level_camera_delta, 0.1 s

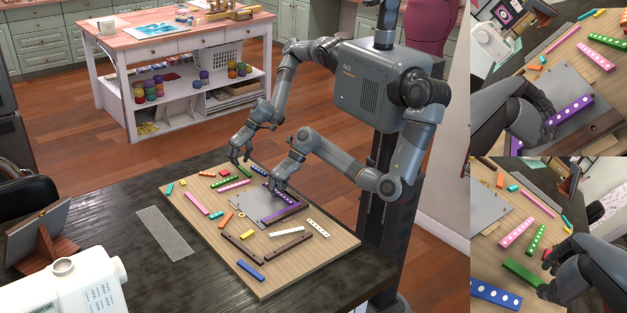R 1 937 1506, -3 100 -2, -86 -3 -51, 24, tips 17 27 124, 25 67 125, 6 67 124, -13 40 66. L 135 952 1315, -4 100 -2, 82 4 58, 15, tips 16 -30 123, 25 -61 125, 6 -62 125, -14 -43 57. Base. Camera 997, -1 52 85, 100 2 0

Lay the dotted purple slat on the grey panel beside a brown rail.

R502502497500500500501t500500500i500501500m500500501r500500500 L501503498500500500503t500502500i500498500m500498500r500501500 B500500500
